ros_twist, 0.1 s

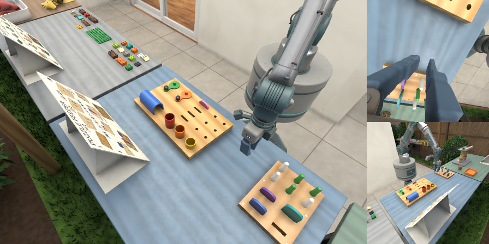R 514 156 119, -5 0 -100, -100 -4 5, 20. Base. Camera 948 294 729, -41 -47 -78, -76 65 1

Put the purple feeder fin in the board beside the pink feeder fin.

twist: {linear: {x: 0.066, y: 0.241, z: -0.003}, angular: {x: 0.02, y: -0.07, z: 0.07}}
gripper: {position: 0.020}
cmd_vel: {linear: {x: 0.000, y: 0.000}, angular: {z: 0.00}}
